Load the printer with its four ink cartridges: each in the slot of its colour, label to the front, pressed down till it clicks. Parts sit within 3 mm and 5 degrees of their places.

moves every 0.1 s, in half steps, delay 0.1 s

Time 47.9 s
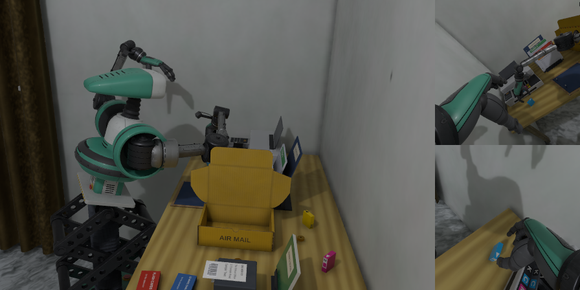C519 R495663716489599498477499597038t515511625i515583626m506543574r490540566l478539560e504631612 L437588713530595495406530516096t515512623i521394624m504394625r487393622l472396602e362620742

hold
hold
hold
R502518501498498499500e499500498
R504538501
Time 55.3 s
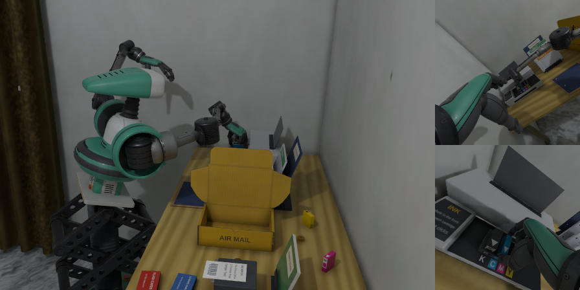C519 R531663711501599513599500489026t515519624i515575624m506545563r490543556l478542551e496617622 L437588713530595495406530516096t515512623i521394624m504394625r487393622l472396602e361620742

hold
hold
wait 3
R504522499
R504514499t503534489i505464489
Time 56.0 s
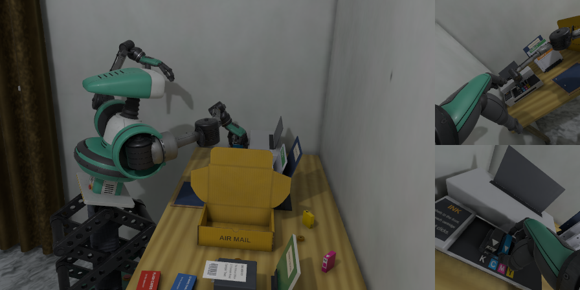C519 R531663711501599513599500489026t515520624i515576624m506545563r490543556l478542551e497618622 L437588713530595496406530516096t515512623i521394624m504394625r487393622l472396602e361620742

R504508499t501512498i501487498
R504502501t499500500i498501500
R501502502t499500500i497502500
R499498502t499500500i499503500
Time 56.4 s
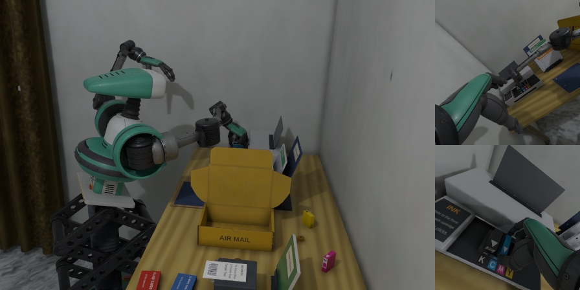C519 R531662711500599512599501489029t515516624i516576624m506545563r490543556l478542551e496618622 L437588713530595495406530516096t515512623i521394624m504394625r487393622l472396602e362620742

R498472499t500500499i500503500
R499440498t500498499i499504500
R494410492t500491500i499507501m500499505r500498503l500499504
R489396486t500492501i500505501m500498507r500499503l500499503e493446496
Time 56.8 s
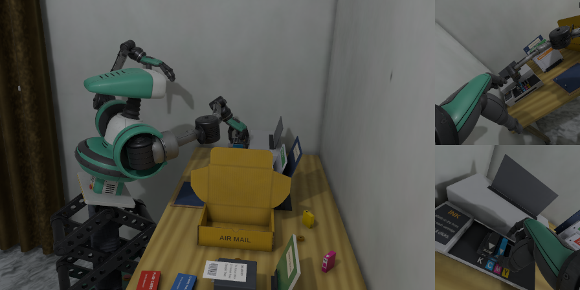C519 R531654710500599512599501489033t515515623i515580624m506545563r490543556l478541551e496615622 L437588713530595495406530516096t515512623i521394624m504394625r487393622l472396602e362620742

R488384478t500496501m500498508r500498506l501498505e493436488
R491380468i500499500m500500506r500499504l500500503e492426479
R495380455i500499500m500501504l500500503e493424467 Le498500499
R499384441t500501500r500500502l500500503e498426458
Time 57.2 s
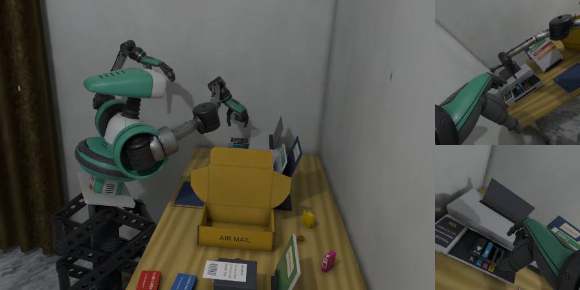C519 R529630705501599512599501489040t515509624i515584625m506543572r490541562l478540556e495602619 L437587714530595495406530516096t515512623i521394624m504394625r487393622l472396602e361620742

R505398426499500502500r500500502l500500502e507440442
R512400418m500500501r500500502
R517412407r500500502l501500501
R519420401
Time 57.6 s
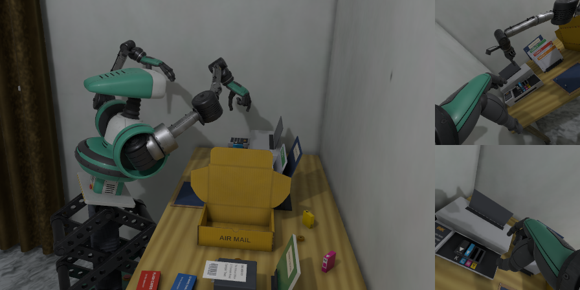C519 R530608689501599512599501489040t515509624i515584625m506544574r490541565l478540558e495589607 L437588714530595495406530516096t515512623i521394624m504394625r487393622l472396602e362620742

R523426396e508464417
R528434393l500499501e503464413
R531440390e503476413
R532446386e504488416
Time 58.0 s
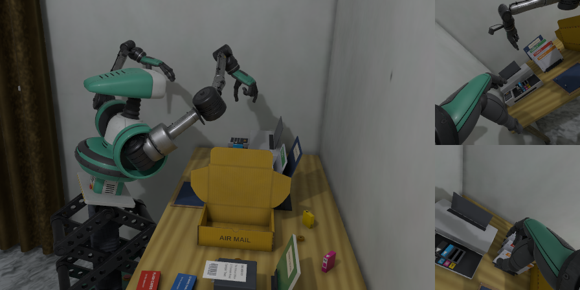C519 R535593667501599512599501489039t515510624i515584625m506544574r490541566l479539560e498582590 L437588714530595495406530516096t515512623i521394624m504394625r487393622l472396602e362620742

R534452385
R538454386499498502500
R542460385498492501500
R543466383493482502500e496508428
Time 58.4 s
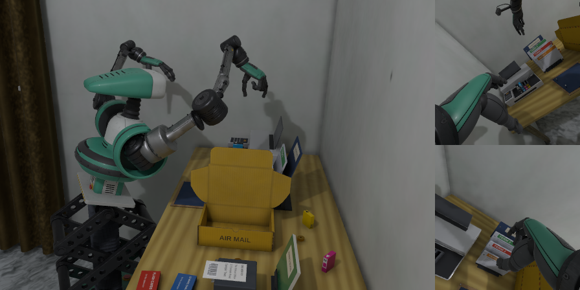C519 R543583643500599512600501491039t515510624i515584625m506544574r490541566l478539560e498581573 L437588713530595495406530516096t515512623i521394624m504394625r487393622l472396602e362620742

R547470385489466501500e495512432
R551476386487454500500e497516439
R555486387485446500500e498522445
R556494387484440497500
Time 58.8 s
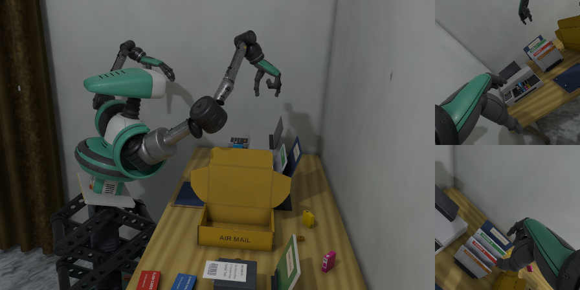C519 R553577619497600504599502517039t515510624i515584625m506544574r490541566l478539560e498583558 L437588713530595495406530516096t515512623i521394624m504394625r487393622l472396602e362620742

R558504390485436495500
R561516393483434493500
R562534397484434491500
R562548404484432489500
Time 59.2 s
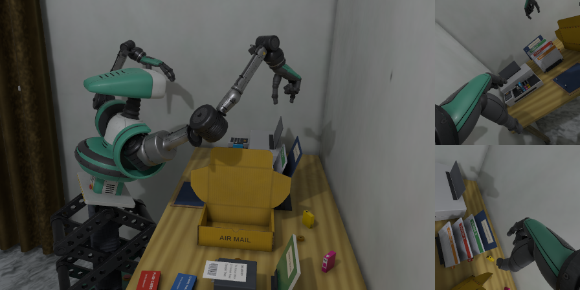C519 R565579595502600492581503559039t515510624i515584625m506544574r490541566l478539560e498588550 L437588713530595495406530516096t515512623i521394624m504394625r487393622l472396602e362620742

R561568414485430487500e505532476
R558584425488430486500
R551598440490432485500
R545610453492432483500
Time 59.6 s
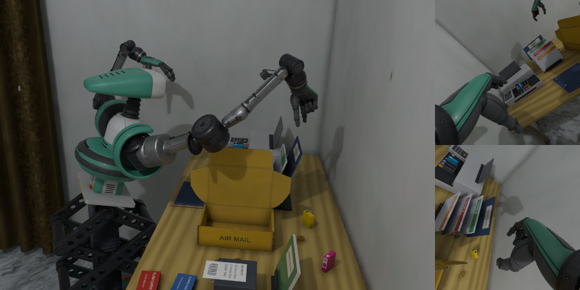C519 R578594578516598487543505590039t515510624i515584625m506544574r490541566l478539560e500595546 L437588713530595495406530516096t515512623i521394624m504394625r487393622l472396602e361620742

R537618465493434481500
R529622473495436482500
R522624482498440485500
R519626487500442485500
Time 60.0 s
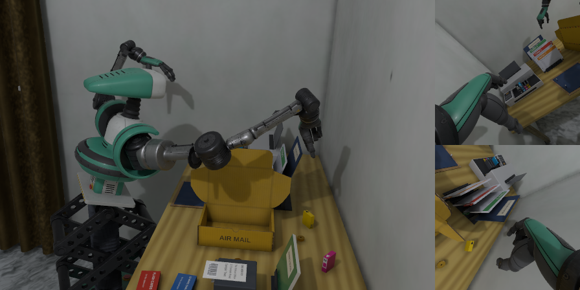C519 R586619571533594495498506600039t515510624i515584625m506544574r490541566l478539560e502608541 L437588713530595495406530516096t515512623i521394624m504394625r487393622l472396602e361620742

R514628494502448486500
R511628497502456488500
R508622500502472492500e500544492
R505614504e494536486
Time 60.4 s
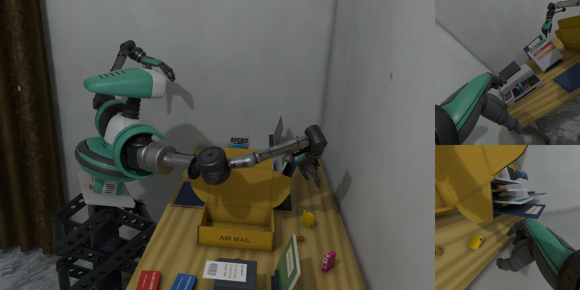C519 R590646570541591508465507593039t515510624i515584625m506544574r490541566l478539560e503619539 L437588713530595495406530516096t515512623i521394624m504394625r487393622l472396602e361620742

R503592505500498500500
R500566506
R499532504
R500510500
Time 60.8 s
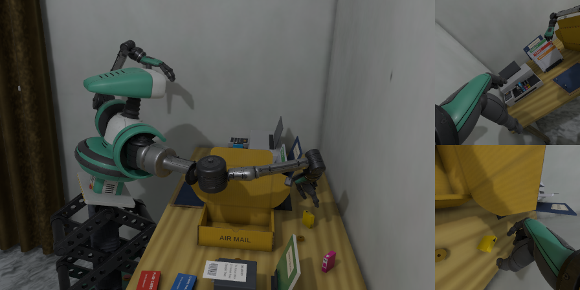C519 R590663571541591509463507593039t515510624i515584625m506544574r490541566l478539560e502626537 L437588713530595495406530516096t515512623i521394624m504394625r487393622l472396602e361620742

hold
hold
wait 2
R499518502500498500500
R501536504
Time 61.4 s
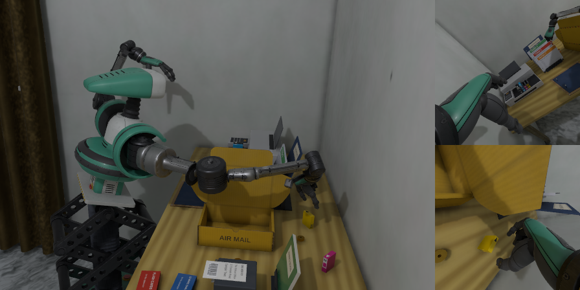C519 R590664571541591510463507593039t515510624i515584625m506544574r490541566l478539560e502626537 L437588713530595495406530516096t515512623i521394624m504394625r487393622l472396602e361620742

R501548502
R502548501
R500542500
R500530500
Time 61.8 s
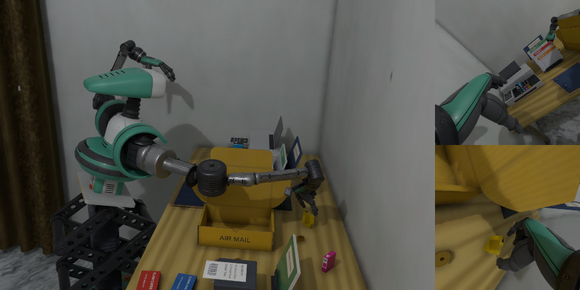C519 R591673572540591510462507592039t515510624i515584625m506544574r490541566l478539560e502630537 L437588713530595495406530516096t515512623i521394624m504394625r487393622l472396602e361620742

R500516500
hold
hold
hold
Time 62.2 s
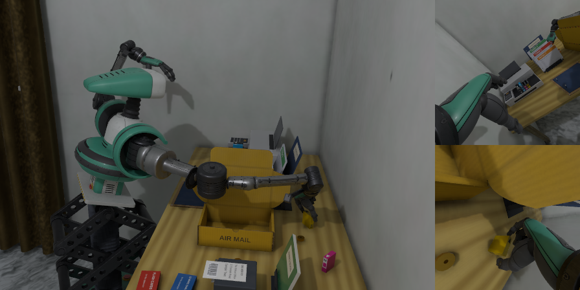C519 R591677572541591510462507592039t515510624i515584625m506544574r490541566l478539560e502631537 L437588713530595495406530516096t515512623i521394624m504394625r487393622l472396602e361620742

Rt500504500i500495500
hold
Rt500504500i500495500
Rt500504500i500495500
Rt500504500i500495500
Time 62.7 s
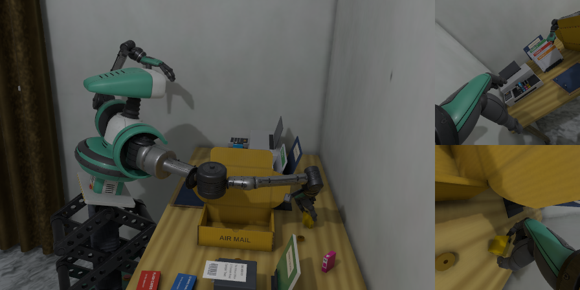C519 R591677572541591510462507592033t515514624i515578625m506544574r490541566l478539560e502631537 L437588713530595495406530516096t515512623i521394624m504394625r487393622l472396602e361620742

R498500499t500504500i500495500
Rt500501500i500498500
Rt501506499i501494499m500500498r500500499l500500498
Rt501510498i501490498m500500497r500500497l501500497
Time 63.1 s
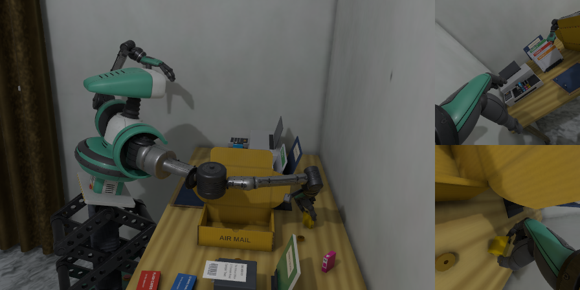C519 R591677572541591510462507592030t514515625i515576626m506544574r490541566l478539560e502631537 L437588713530595495406530516096t515512623i521394624m504394625r487393622l472396602e361620742

Rt501512498i501489498m500500497
R502482501t501512498i501488498m500500497r500500497l501501497
R504452501t501512499m500500497r500500497
R503416503m500500497l501500498
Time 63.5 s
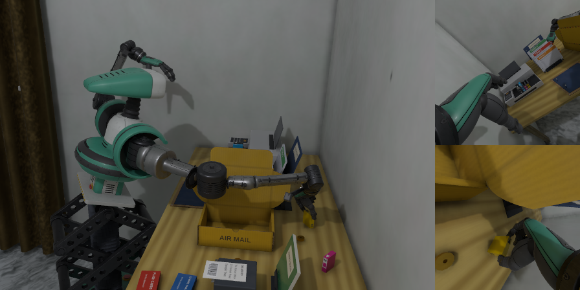C519 R591674572541591510462507592028t515516624i515574625m506544570r490541562l479539556e502631537 L437588713530595495406530516096t515512623i521394624m504394625r487393622l472396602e361620742

R499388504m500500497r500500497l500500498
R493372502e508446509
R487368500m500500497r500501497l500500498
R477368499
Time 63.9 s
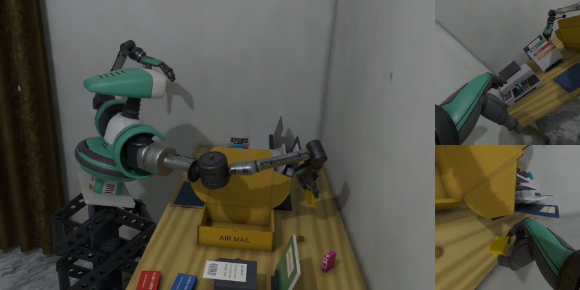C519 R590651572541591510462507592028t515516624i515574625m506544567r490541559l479540554e503623539 L437588713530595495406530516096t515512623i521394624m504394625r487393622l472396602e361620742

R466370500m500500497r500501498l500501498
R457374504500498500500
R447380509500496500500
R438386519500486500500t500512498m500501499r499501499l500501499
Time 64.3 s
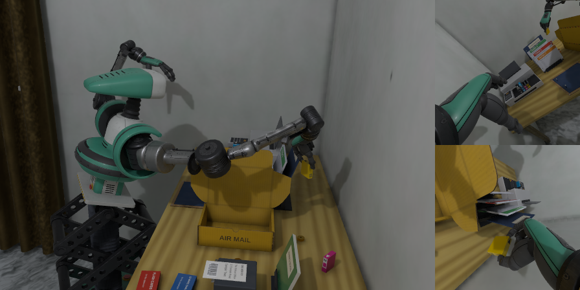C519 R583624573541591510461507592028t515516624i515574625m506544564r490542557l478541552e503614539 L437588713530595495406530516096t515512623i521394624m504394625r487393622l472396602e362620742

R431392528499474502500e494456513
R427404543499464502500 Le500500500
R422414558500458500500e504460528
R427436576499456502500e500458529
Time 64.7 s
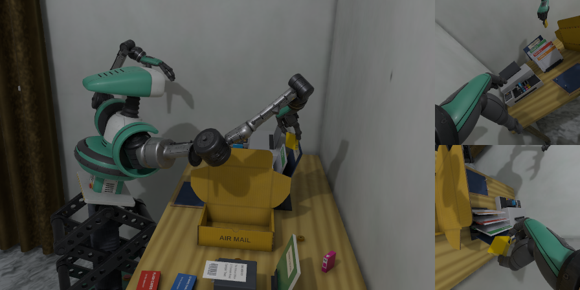C519 R568602580538591518444507583029t515516624i515575625m506545563r490542556l478541551e502605541 L437588713530595495406530516096t515512623i521394624m504394625r487393622l472396602e360619742

R432438595502454501500e491442529
R436454604500452500500e496446543
R442466612500452500500e500450556
R452476619502454501500e502454570
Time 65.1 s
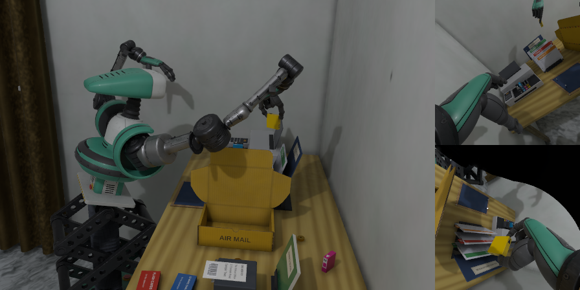C519 R553591600531591529420508559029t515516624i515575625m506545563r490542556l478541551e501595548 L437588713530595495406530516096t515512623i521394624m504394625r487393622l472396602e362620742

R461484624502458501500e501456582
R465490625502466501500e501464588
R466494628502476501500e500476590
R471504625500486500500e501490588
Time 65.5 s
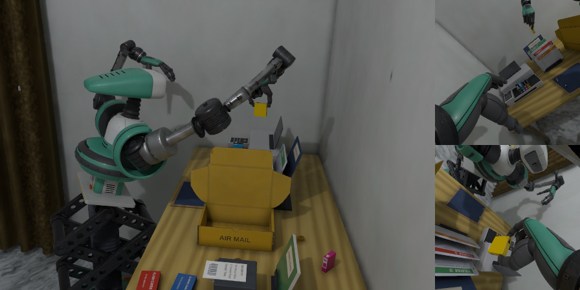C519 R545588627521591537406507535029t515516624i515575625m506545563r490542556l478541551e501586565 L437588714530595495406530516096t515512623i521394624m504394625r487393622l472396602e362620742

R479516621e501498582
R489526601e501508561
R499536566
R505532533
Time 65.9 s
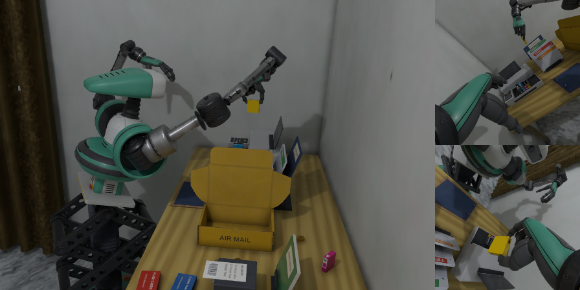C519 R541592650519591537405507531029t515516624i515575625m506545563r490542556l478541551e502585582 L437588714530595495406530516096t515512623i521394624m504394625r487393622l472396602e362620742

R503516509
hold
hold
hold
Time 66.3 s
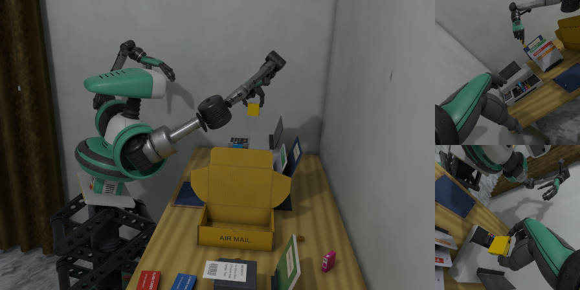C519 R542596653519591537405507531029t515516624i515575625m506545563r490542556l478541551e503587583 L437588713530595495406530516096t515512623i521394624m504394625r487393622l472396602e362620742

hold
B500501501
B502505511
B506512528
B509520545
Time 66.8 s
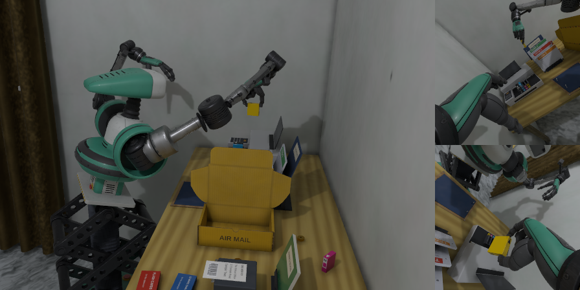C519 R541596654519591538405507530029t515516624i515575625m506545563r490542556l478541551e503587585 L436587714530595496406530515096t515512623i521394624m504394625r487393622l472396602e360620742

B511526555
B510527556
B509522548
B506514532
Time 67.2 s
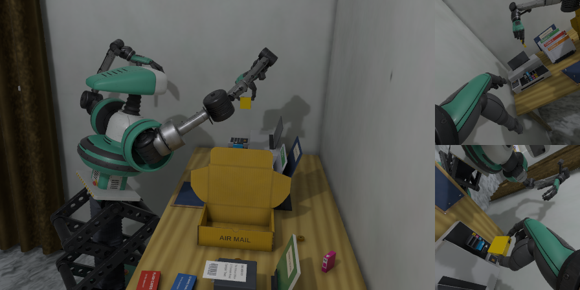C519 R534596687513591540401507516029t515516624i515575625m506545563r490542556l478541551e506587611 L421588731530595500405530501096t515512623i521394624m504394625r487393622l472396602e342620746

hold
hold
hold
hold
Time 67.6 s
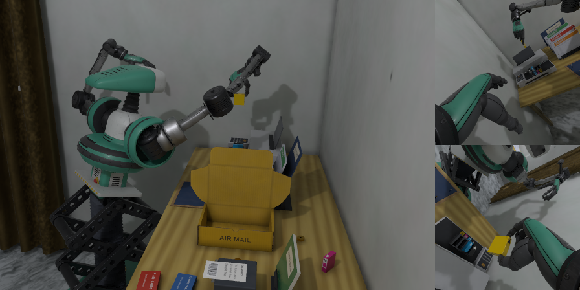C519 R529596698511591540401507510029t515516624i515575625m506545563r490542556l478541551e506587621 L414588735530595502405530495096t515512623i521394624m504394625r487393622l472396602e334620747

hold
hold
hold
hold
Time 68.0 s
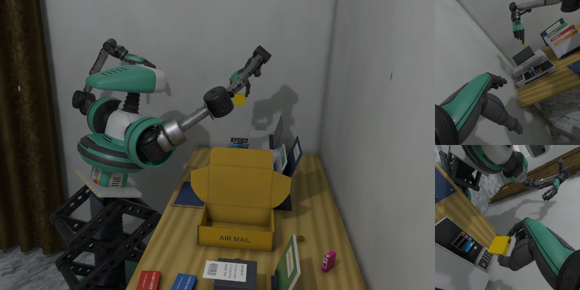C519 R529596698511591541401507510029t515516624i515575625m506545563r490542556l478541551e506587621 L414588735530595502405530495096t515512623i521394624m504394625r487393622l472396602e334620747

hold
hold
R500530500
R500566500
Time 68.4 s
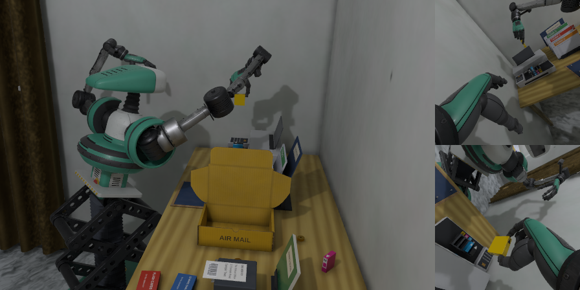C519 R529596697511591541401507510029t515516624i515575625m506545563r490542556l478541551e506587621 L415588735530595502405530495096t515512623i521394624m504394625r487393622l472396602e335620747

R505598497e535540446
R505614497e532544447
R502626499e530548455
R501622498e525550459
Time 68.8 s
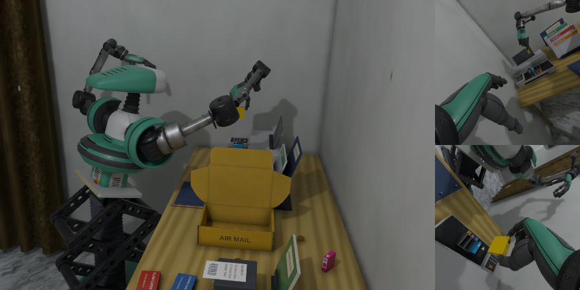C519 R530614697511591540401508510029t515516624i515575625m506545563r490542556l478541551e512595611 L415588735530595502405530495096t515512623i521394624m504394625r487393622l472396602e335620747

R501614498e519544470
R502598499e513534479
R501580498
R498564499
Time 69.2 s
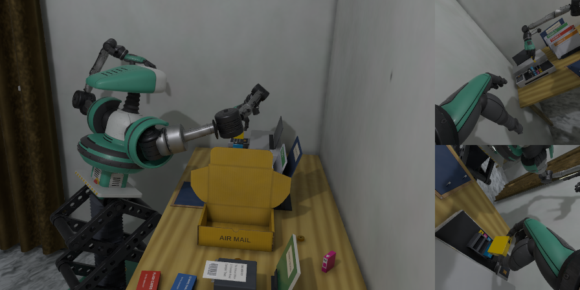C519 R530638697511591541401507510029t515516624i515575625m506545563r490542556l478541551e516604604 L415588735530595502405530496096t515512623i521394624m504394625r487393622l472396602e335620747

R500542500
R500526500
R498512499
hold
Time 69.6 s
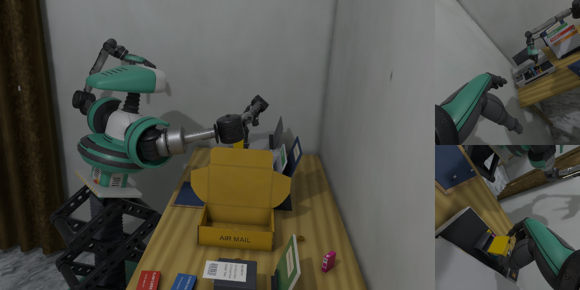C519 R530649697511591541401507510029t515516624i515575625m506545563r490542556l478541551e518608603 L415588735530595502405530495096t515512623i521394624m504394625r487393622l472396602e335620747

hold
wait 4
R499508502499502502500
R499516504499502504500
R497520503498500506500
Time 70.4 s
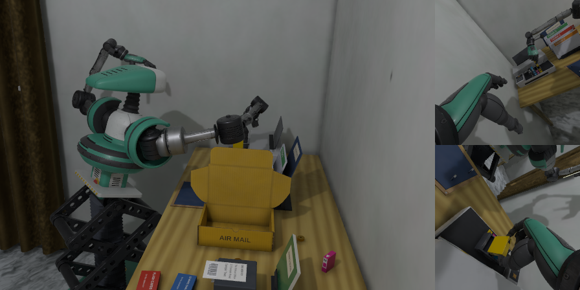C519 R530650697511591541401507511029t515516624i515575625m506545563r490542556l478541551e518609603 L415588735530595502405530495096t515512623i521394624m504394625r487393622l472396602e335620747

R498518501
R498520499499500502500
R500520500
R500518500e500502500
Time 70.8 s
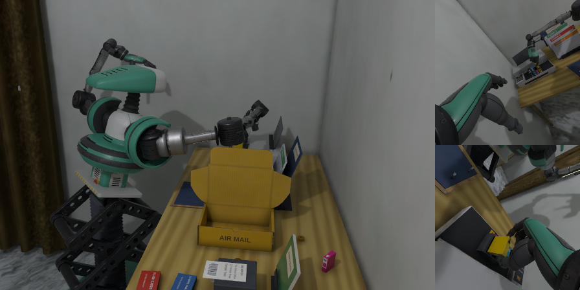C519 R530654698508591540401504511029t515516624i515575625m506545563r490542556l478541551e518611604 L415588735530595502405530495096t515512623i521394624m504394625r487393622l472396602e335620747

R500516500
R498510499
hold
hold
